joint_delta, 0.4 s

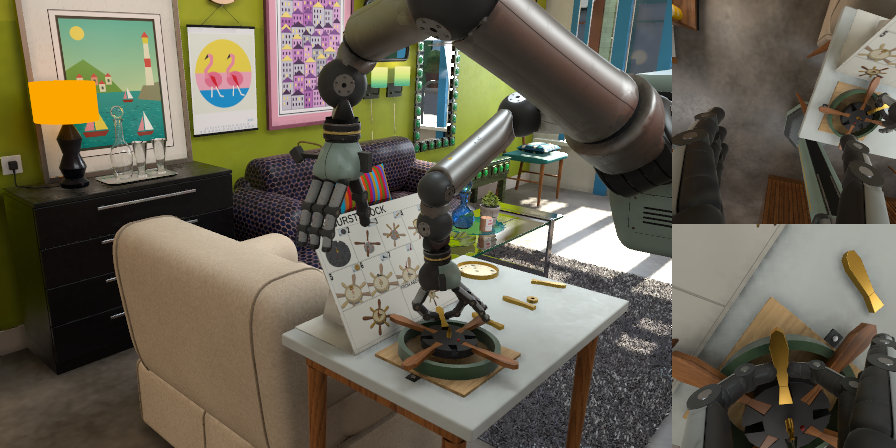R joints 90 -2 -121 80 -68 8 -46, 478 -3 48, -7 -14 -99, -78 -62 14, 10, tips 0 -17 129, 23 97 134, 0 10 131, -23 91 137. L joints 147 51 -142 110 -76 29 -128, 478 366 350, 0 0 -100, 9 -100 0, 126, tips 0 76 145, 23 -74 147, 0 -74 147, -23 -74 147. Torso joints 800. Base. Camera -109 1091 640, 61 -74 -29, -77 -64 1

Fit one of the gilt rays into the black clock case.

R496487492500495481516490t500502499i500500500m500497498r500500500 B500500500
